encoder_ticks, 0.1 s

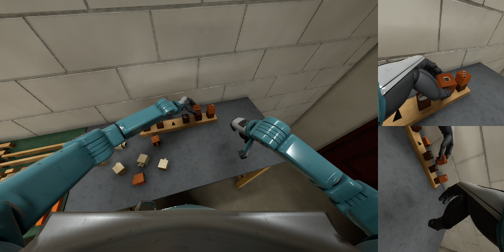R joints 22 42 -38 132 13 -89 20, 413 -228 178, 15 -35 -92, 91 41 -1, 59, tips 15 10 124, 21 84 125, 4 84 125. L joints 54 13 -67 64 34 -28 80, 608 -37 142, 9 -72 -69, -99 -13 0, 34, tips 15 -22 124, 22 -70 125, 4 -71 125. Torso joints 432. Base. Camera 107 0 641, 61 0 -79, 0 -100 0
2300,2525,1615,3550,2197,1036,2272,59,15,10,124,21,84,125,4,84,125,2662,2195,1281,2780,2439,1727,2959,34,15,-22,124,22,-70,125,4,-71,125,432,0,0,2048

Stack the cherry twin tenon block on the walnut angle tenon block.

2300,2524,1614,3551,2196,1035,2272,59,15,9,124,21,83,125,4,84,125,2622,2113,1357,2677,2289,1761,3048,20,18,-48,116,21,-53,120,4,-61,122,432,0,0,2048
